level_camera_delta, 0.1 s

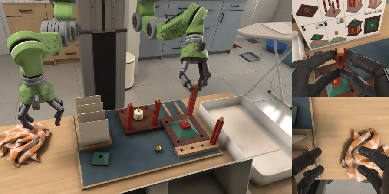R -290 526 558, 0 100 0, -94 0 -35, 62, tips 18 -39 147, 18 39 147, -18 39 146, -18 -39 147. L 200 421 656, 3 75 -66, -100 0 -4, 12, tips 19 13 146, 18 -14 145, -18 -5 145, -18 5 145. Base. Camera 679, 5 59 81, 100 -8 0

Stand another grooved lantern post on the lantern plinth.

R500500500500500500501t500500500i500500500m500500500r500500500 L457476523501521500488t500481491i500527487m500525485r500475485 B500500500
